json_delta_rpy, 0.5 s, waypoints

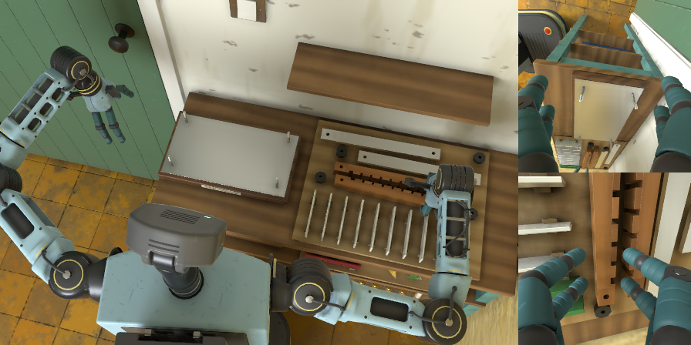R 366 -560 66, 20 -4 -98, 96 -20 21, 37, tips 19 -26 131, 19 27 131, -19 26 131, -19 -27 131. L 512 245 185, -1 -24 -97, 100 -1 0, 112, tips 19 66 131, 19 -66 131, -19 -66 131, -19 66 131. Base. Camera -209 -183 1409, 43 5 -90, 5 -100 -3

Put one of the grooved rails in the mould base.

{"right": {"position": {"x": 1.0, "y": 0.0, "z": -25.4}, "rotation": {"roll": 0.0, "pitch": 0.1, "yaw": -0.5}, "thumb": {"thumb_x": 0.0, "thumb_y": 0.1, "thumb_z": 0.0}, "index": {"index_x": 0.0, "index_y": -0.1, "index_z": 0.1}, "middle": {"middle_x": 0.0, "middle_y": -0.2, "middle_z": 0.0}, "ring": {"ring_x": 0.0, "ring_y": -0.4, "ring_z": 0.1}}, "left": {"position": {"x": 0.0, "y": 0.1, "z": 0.0}}, "base": {"forward": -0.1, "left": 0.1, "turn_left": 0.0}}
